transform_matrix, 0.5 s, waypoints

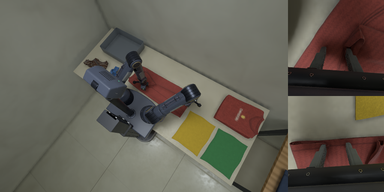R 381 -367 23, 0 0 -100, -100 1 0, 44. L 280 84 30, 0 0 -100, 86 51 0, 44. Base. Camera -46 -352 1341, 18 28 -94, 59 -80 -13
right matrix: -0.008 -1.000 0.000 0.381 -1.000 0.008 0.001 -0.367 -0.001 0.000 -1.000 0.023; gripper: 0.044
left matrix: -0.506 0.862 -0.004 0.280 0.862 0.506 -0.001 0.084 0.001 -0.004 -1.000 0.030; gripper: 0.044
base: 0.000 0.000 0.000

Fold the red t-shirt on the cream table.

right matrix: -0.009 -1.000 -0.007 0.359 -1.000 0.009 -0.003 -0.366 0.003 0.007 -1.000 0.072
left matrix: -0.507 0.862 -0.004 0.277 0.862 0.507 -0.003 0.077 0.000 -0.005 -1.000 0.077
